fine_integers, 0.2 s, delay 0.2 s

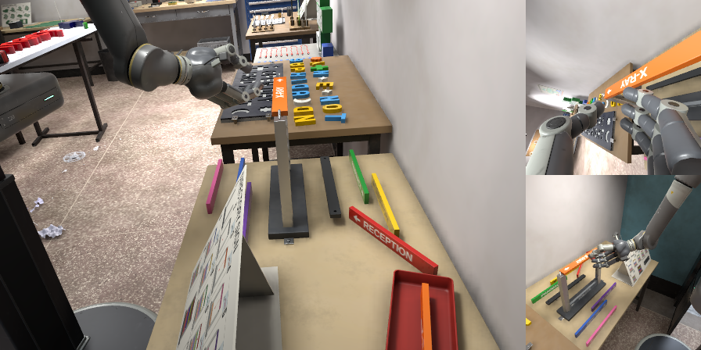R 600 238 356, 57 75 -34, 13 -49 -87, 28, tips 0 -27 176, 30 24 178, 0 24 178, -30 24 178. Base. Camera 830 -716 623, -19 86 -48, 98 17 -9
60005,23848,35572,-19657,2386,-6987,2806,0,-2728,17586,3034,2442,17759,0,2408,17771,-3034,2411,17782,0,0,0

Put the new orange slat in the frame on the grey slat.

60995,24012,33401,-17156,6943,-7755,2790,0,-2692,17574,3034,2418,17744,0,2496,17754,-3034,2364,17811,-6,0,1
